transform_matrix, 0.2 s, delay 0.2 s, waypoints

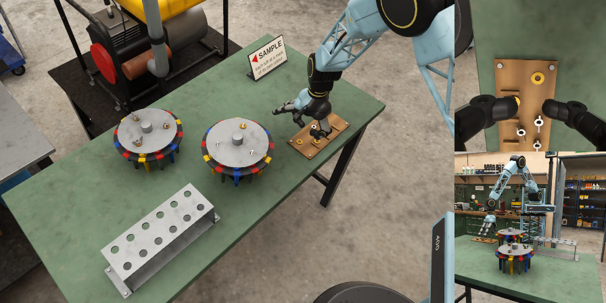R 516 -458 86, 0 0 -100, 88 -47 0, 27, tips 0 -26 158, 30 125 157, 0 24 160, -30 123 158. Base. Camera 499 382 1036, 21 -56 -80, -94 -35 0
matrix: 0.467 0.885 0.001 0.516 0.884 -0.467 0.003 -0.458 0.003 0.000 -1.000 0.086; gripper: 0.027; thumb: 0.000 -0.026 0.158; index: 0.030 0.125 0.157; middle: 0.000 0.024 0.160; ring: -0.030 0.123 0.158
base: 0.000 0.000 0.000

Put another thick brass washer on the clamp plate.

matrix: 0.459 0.888 0.001 0.474 0.888 -0.459 0.004 -0.483 0.004 -0.001 -1.000 0.046; gripper: 0.026; middle: 0.000 0.023 0.160; ring: -0.030 0.125 0.156
